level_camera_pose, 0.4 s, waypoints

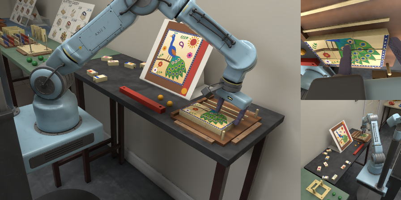R 248 391 734, -12 98 14, 67 19 -72, 64. Base. Camera 443, 2 45 90, 100 -4 0
R562598433488598514567519428064 B500500500

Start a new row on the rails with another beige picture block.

R542593459489599513569517430064
